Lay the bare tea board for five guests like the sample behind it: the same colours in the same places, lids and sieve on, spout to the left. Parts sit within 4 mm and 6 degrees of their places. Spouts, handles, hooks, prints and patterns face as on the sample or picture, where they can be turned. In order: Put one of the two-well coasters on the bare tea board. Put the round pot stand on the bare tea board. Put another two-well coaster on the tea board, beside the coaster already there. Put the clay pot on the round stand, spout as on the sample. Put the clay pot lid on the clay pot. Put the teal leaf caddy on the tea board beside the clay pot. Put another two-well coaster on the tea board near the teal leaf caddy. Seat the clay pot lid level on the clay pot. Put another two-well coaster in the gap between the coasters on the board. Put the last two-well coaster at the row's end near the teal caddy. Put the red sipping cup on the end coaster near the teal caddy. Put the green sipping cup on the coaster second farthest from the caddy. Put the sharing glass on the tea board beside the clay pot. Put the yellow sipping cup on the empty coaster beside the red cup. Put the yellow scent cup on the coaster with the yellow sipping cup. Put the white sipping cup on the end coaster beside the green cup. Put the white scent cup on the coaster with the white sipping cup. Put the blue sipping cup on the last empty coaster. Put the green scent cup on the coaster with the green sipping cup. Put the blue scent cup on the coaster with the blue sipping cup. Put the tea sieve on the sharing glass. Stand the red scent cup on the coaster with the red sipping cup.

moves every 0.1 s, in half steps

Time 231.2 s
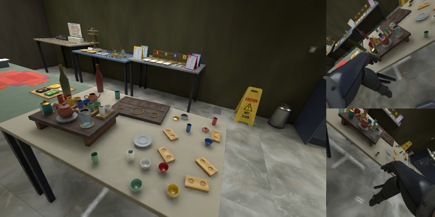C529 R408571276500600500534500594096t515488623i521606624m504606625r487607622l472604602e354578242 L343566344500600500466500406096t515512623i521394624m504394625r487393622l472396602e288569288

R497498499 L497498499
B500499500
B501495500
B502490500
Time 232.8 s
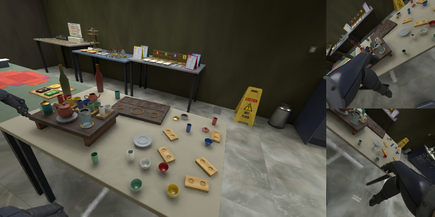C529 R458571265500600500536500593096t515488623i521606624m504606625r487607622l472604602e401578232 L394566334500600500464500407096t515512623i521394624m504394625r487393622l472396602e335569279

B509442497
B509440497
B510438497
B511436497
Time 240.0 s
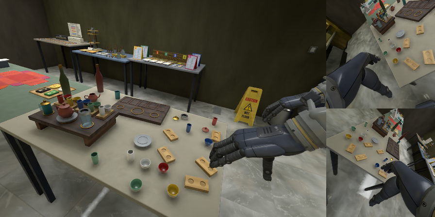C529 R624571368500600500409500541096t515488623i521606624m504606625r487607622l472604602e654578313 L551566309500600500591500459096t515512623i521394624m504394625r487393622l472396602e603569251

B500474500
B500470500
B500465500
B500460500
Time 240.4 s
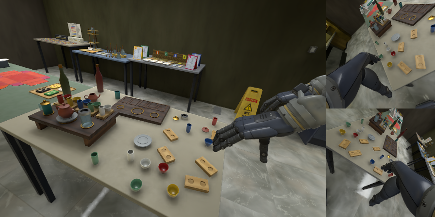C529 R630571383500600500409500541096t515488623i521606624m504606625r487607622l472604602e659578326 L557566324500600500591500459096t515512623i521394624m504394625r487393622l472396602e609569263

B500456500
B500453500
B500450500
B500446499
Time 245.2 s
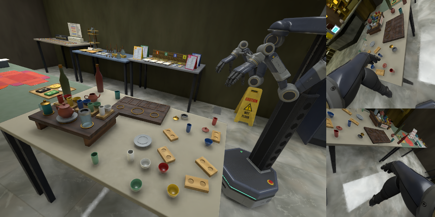C529 R633571559500600500404500472096t515488623i521606624m504606625r487607622l472604602e694578534 L617566466500600500596500529096t515512623i521394624m504394625r487393622l472396602e695569453

B505436583
B505436583
B505437582
B505438580
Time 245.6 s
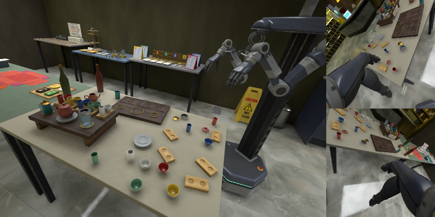C529 R607572559500600500414500448096t515488623i521606624m504606625r487607622l472604602e673578550 L615566465500600500585500552096t515512623i521394624m504394625r487393622l472396602e693569472

B505440579
B504441577
B504443575
B504445572
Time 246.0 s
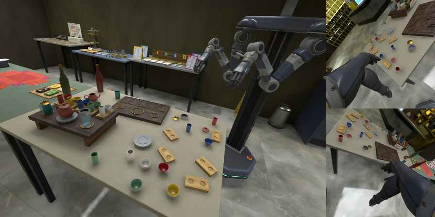C529 R587571553500600500427500432096t515488623i521606624m504606625r487607622l472604602e649578559 L614566463500600500573500569096t515512623i521394624m504394625r487393622l472396602e688569489

B503448568
B502451563
B502455559
B502458554
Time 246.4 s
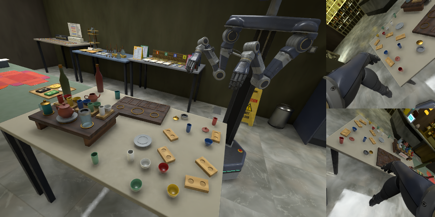C529 R567572543500600500444500417096t515488623i521606624m504606625r487607622l472604602e629578563 L613566461500600500556500583096t515512623i521394624m504394625r487393622l472396602e681569502

B502462549
B502467543
B501472537
B501476531
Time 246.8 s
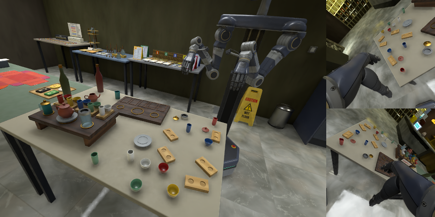C529 R556572535500600500455500411096t515488623i521606624m504606625r487607622l472604602e614578563 L612566460500600500545500589096t515512623i521394624m504394625r487393622l472396602e674569509

B500480525
B500486519
B500491512
B500496505
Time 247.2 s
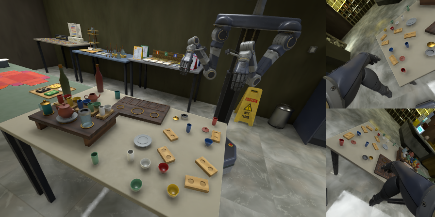C529 R552572532500600500460500409096t515488623i521606624m504606625r487607622l472604602e608578562 L612566460500600500540500592096t515512623i521394624m504394625r487393622l472396602e671569513

hold
hold
hold
L502498499
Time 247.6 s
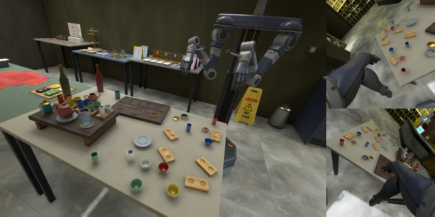C529 R553571532500600500460500409096t515488623i521606624m504606625r487607622l472604602e608578562 L613566460500600500540500592096t515512623i521394624m504394625r487393622l472396602e671569513

L505496496
L508496488e504500488
L514494482499500503500e508502482
L521492477e509502479
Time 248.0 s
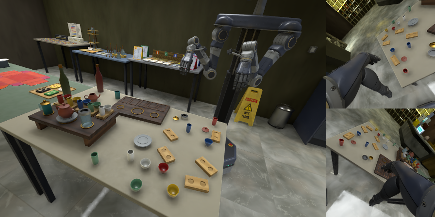C529 R552572532500600500459500409096t515488623i521606624m504606625r487607622l472604602e608578562 L614565456499600500540501592096t515512623i521394624m504394625r487393622l472396602e672569510

L523492472499502503500e512502476
L524490469e514502471
L529490465499502503500e518502469
L535488463497502503500e522502468
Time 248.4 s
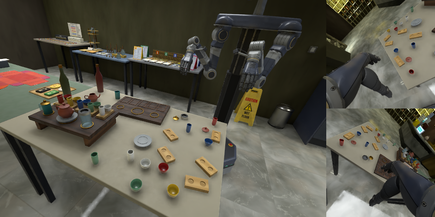C529 R552571532500600500460500409096t515488623i521606624m504606625r487607622l472604602e608578562 L620564449498600499542502591096t515512623i521394624m504394625r487393622l472396602e675570504

L538490461496502501500e525502466
L545490461e529502465
L549492461498502501500e534502465
L553492464498504501500e539504468
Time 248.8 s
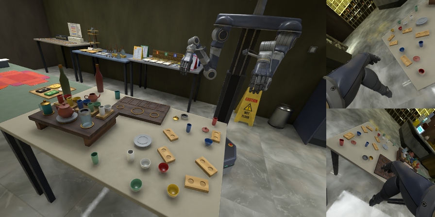C529 R552572532500600500460500409096t515488623i521606624m504606625r487607622l472604602e608578562 L628562441497600497543504590096t515512623i521394624m504394625r487393622l472396602e681570497

L556492467498504501500e541504469
L557496469497504499500e545502472
L558498473497504499500e549502477
L562498478497504499500e550502480
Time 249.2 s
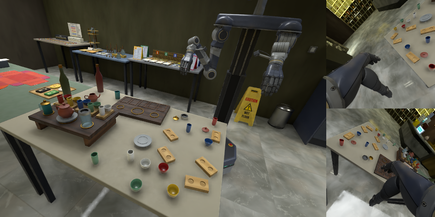C529 R552571532500600500460500409096t515488623i521606624m504606625r487607622l472604602e608578562 L642561433498600495546505589096t515512623i521394624m504394625r487393622l472396602e691571491

L562498482499506498500e550502485
L561502487501506497500e551500488
L561504491501506497500e551502493
L559504496501504497500e551502497
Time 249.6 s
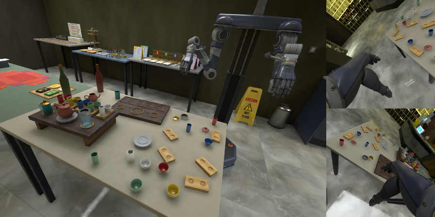C529 R553572532500600500460500409096t515488623i521606624m504606625r487607622l472604602e608578562 L655562430499600496550504586096t515512623i521394624m504394625r487393622l472396602e703571488

L556504500501504497500e548500501
L553506503502506499500e545500506
L548506507502506499500e542502507
L544506508502506499500e538500509
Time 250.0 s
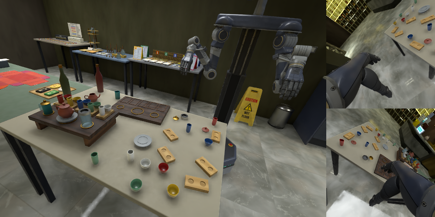C529 R553571532500600500460500409096t515488623i521606624m504606625r487607622l472604602e608578562 L665563430500600497553503585096t515512623i521394624m504394625r487393622l472396602e713572490

L540506510504504499500e534500510
L535504512504504499500e532498509
L530504512502504499500e526500511
L526504511503504501500e522500513
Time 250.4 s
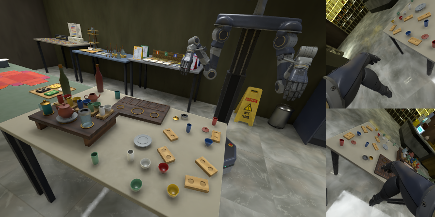C529 R553571532500600500460500409096t515488623i521606624m504606625r487607622l472604602e608578562 L673564433501600498556501583096t515512623i521394624m504394625r487393622l472396602e720572492

L521502511e519500510
L516502509e514500508
L512502508502502499500e511500506
L509500505e508500503
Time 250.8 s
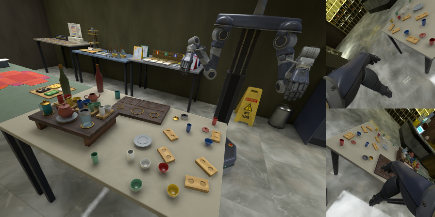C529 R553571532500600500460500409096t515488623i521606624m504606625r487607622l472604602e608578562 L677565435500600500558500582096t515512623i521394624m504394625r487393622l472396602e723572495

L505500502e503500501
Le502502499
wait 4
L501498504
hold
L501498504
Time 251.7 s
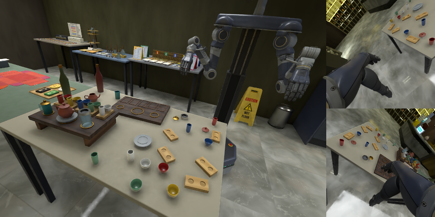C529 R553571532500600500460500409096t515488623i521606624m504606625r487607622l472604602e608578562 L677565435500600500558500582096t515512623i521394624m504394625r487393622l472396602e723572495

hold
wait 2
R501498497
R498494484498498501500
R495490465498496501500
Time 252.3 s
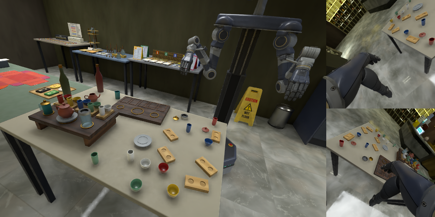C529 R552571529500600499460499408096t515488623i521606624m504606625r487607622l472604602e607578562 L677565435500600500558500582096t515512623i521394624m504394625r487393622l472396602e723572495

R497486448496494500500
R501482431496492500500e462496502
R506480416496490500500e452494504
R514480411497490499500e449492501
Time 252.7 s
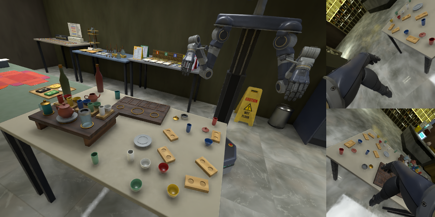C529 R553567512501600497467498406096t515488623i521606624m504606625r487607622l472604602e598577562 L677565435500600500558500582096t515512623i521394624m504394625r487393622l472396602e723572495

R525482406497490499500e447488497
R533484410498490501500e447486495
R541490417500490500500e448486493
R543496429503490501500e454484492
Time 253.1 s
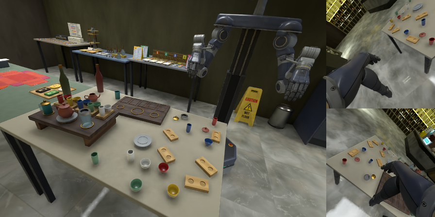C529 R560564493501600498474499403096t515488623i521606624m504606625r487607622l472604602e586575561 L677565435500600500558500582096t515512623i521394624m504394625r487393622l472396602e723572495

R539500442503492501500e460484492
R534502456501494502500e467488494
R528502472501496502500e477492496
R516502485e488494496
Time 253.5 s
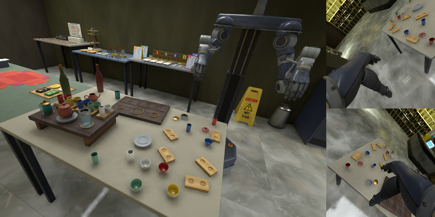C529 R566565484500600500478500402096t515488623i521606624m504606625r487607622l472604602e579571560 L677565435500600500558499582096t515512623i521394624m504394625r487393622l472396602e723572495

R507500495e496498500
hold
hold
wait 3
R501498504
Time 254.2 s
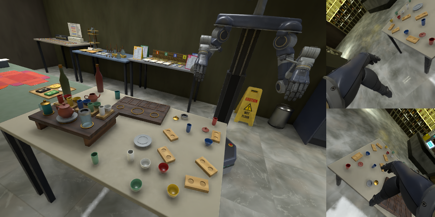C529 R567565483500600500478500402096t515488623i521606624m504606625r487607622l472604602e578571560 L677565435500600500558500582096t515512623i521394624m504394625r487393622l472396602e723572495

hold
hold
hold
B500498501
B502492503
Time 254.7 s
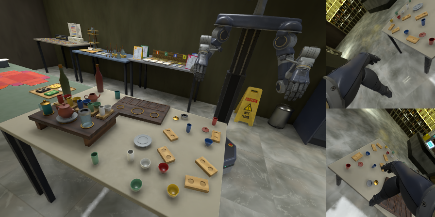C529 R567565483500600500478500402096t515488623i521606624m504606625r487607622l472604602e578571560 L677565435500600500558500582096t515512623i521394624m504394625r487393622l472396602e723572495

B504483507
B506473510
B507464513
B509456516
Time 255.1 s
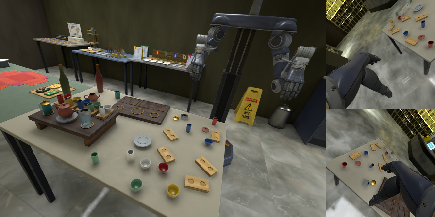C529 R559565483499600500481500402096t515488623i521606624m504606625r487607622l472604602e567571559 L670565437500600500555500583096t515512623i521394624m504394625r487393622l472396602e714572499

B511450519
B512445522
B513441523
B514438524
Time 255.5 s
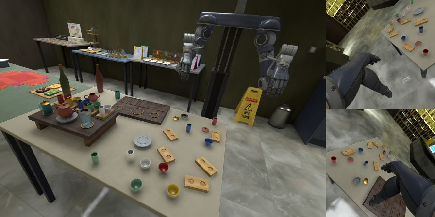C529 R542565481500600500487500401096t515488623i521606624m504606625r487607622l472604602e543571557 L656565442500600500551500586096t515512623i521394624m504394625r487393622l472396602e694572507

B514436525
B514436525
B514438524
B513441523
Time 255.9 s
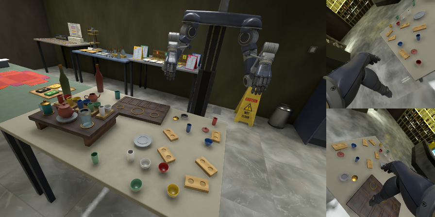C529 R517565477500600500495500400096t515488623i521606624m504606625r487607622l472604602e515571553 L633565447500600500543500590096t515512623i521394624m504394625r487393622l472396602e669572514

B512445521
B511450519
B509456517
B507464514
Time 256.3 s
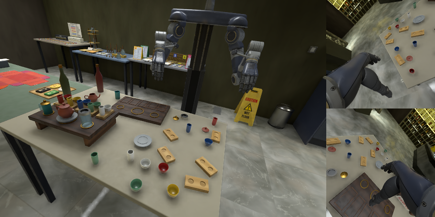C529 R501565472500600500501500400096t515488623i521606624m504606625r487607622l472604602e493571548 L619565450501600500538499592096t515512623i521394624m504394625r487393622l472396602e649572519

B506472510
B504481507
B502491504
hold
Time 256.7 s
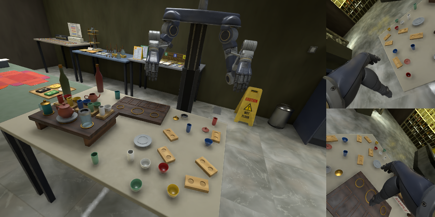C529 R492565470500600500504500400096t515488623i521606624m504606625r487607622l472604602e484571546 L610565451501600500535499594096t515512623i521394624m504394625r487393622l472396602e641572521

hold
hold
hold
hold
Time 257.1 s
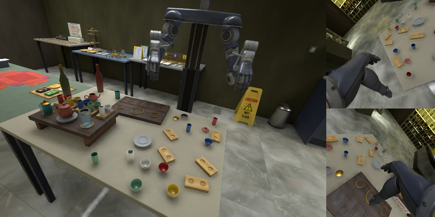C529 R494565470500600500504500400096t515488623i521606624m504606625r487607622l472604602e484571546 L612565451500600500535500594096t515512623i521394624m504394625r487393622l472396602e641572520

L496500501
R501506502e499508498 L501508502e500508500
R503520503e499520498 L503520503e502520499
R503532503e497534499 L503532503e501534497
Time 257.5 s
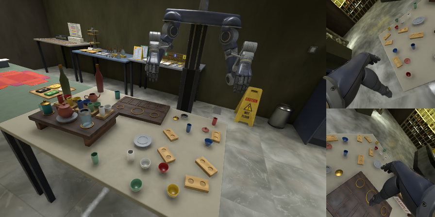C529 R493567470500600500504500400096t515488623i521606624m504606625r487607622l472604602e484573546 L611567451500600500535499594096t515512623i521394624m504394625r487393622l472396602e641574521

R501542502e501542502 L501542502e498542501
R499552503e509546507 L499550503e495546509
R499548503e506544504 L499546503e496542506
R501542502e503542501 L501542502e499542503
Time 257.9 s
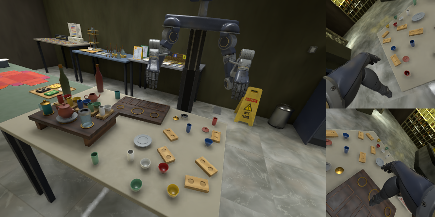C529 R493578470500600500504500400096t515488623i521606624m504606625r487607622l472604602e486583547 L611578451500600500535500594096t515512623i521394624m504394625r487393622l472396602e640584522

R501540502e500540500 L501540502e500540500
R501536502e497538497 L501538502e501538497
R501534502e496538495 L501536502e501538497
R501538502e499540498 L501540502e500540500
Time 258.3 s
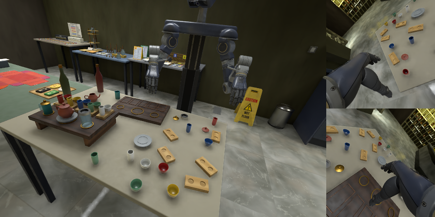C529 R493586470500600500504500400096t515488623i521606624m504606625r487607622l472604602e486592547 L612586451500600500535500594096t515512623i521394624m504394625r487393622l472396602e640593522

R501538502e499540498 L499538503e501540497
R501538502e497540499 L501536502e503538497
R501538502e497538499 L501536502e501538497
R499538503e497538499 L501538502e500540500
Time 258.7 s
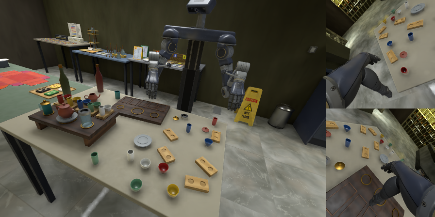C529 R493595470500600500504500400096t515488623i521606624m504606625r487607622l472604602e486601547 L612595451500600500535500594096t515512623i521394624m504394625r487393622l472396602e640601522

R499532503e493536494 L499534503e504538494
R501520502e487528490 L501522502e508530488
R501508502 L501508502e505514491
hold
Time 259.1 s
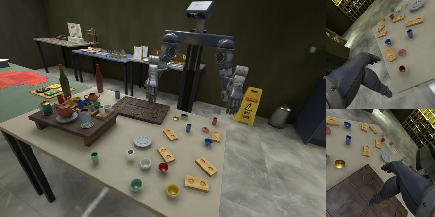C529 R493601470500600500504500400096t515488623i521606624m504606625r487607622l472604602e484607546 L611601451500600500535499594096t515512623i521394624m504394625r487393622l472396602e641608520

hold
hold
R501500502
hold
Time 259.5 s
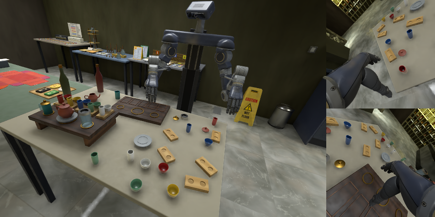C529 R493601470500600500504500400096t515488623i521606624m504606625r487607622l472604602e484607546 L611601451500600500535500594096t515512623i521394624m504394625r487393622l472396602e641608520

Re479492506
Re456480515
Re445472519
Re442468521
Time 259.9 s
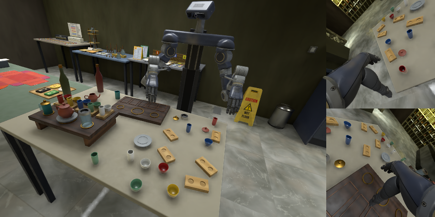C529 R493601470500600500504500400096t515488623i521606624m504606625r487607622l472604602e476603549 L611601451500600500535500594096t515512623i521394624m504394625r487393622l472396602e641607520

Re441462519
Re438456518
Re438450518
Re440444517
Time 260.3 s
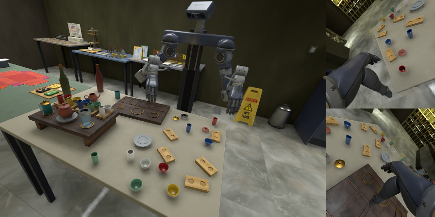C529 R493601470500600500504500400096t515488623i521606624m504606625r487607622l472604602e463594553 L611601451500600500535499594096t515512623i521394624m504394625r487393622l472396602e641608520

Re441436515
Re443430514
Re448426510
Re453420506
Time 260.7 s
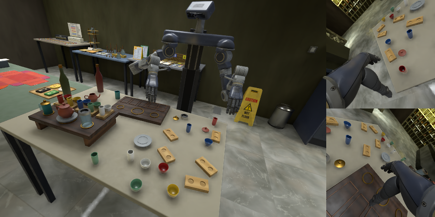C529 R493601470500600500504500400096t515488623i521606624m504606625r487607622l472604602e450578556 L611601451500600500535500594096t515512623i521394624m504394625r487393622l472396602e641608520

Re458418503
Re475444501
hold
hold
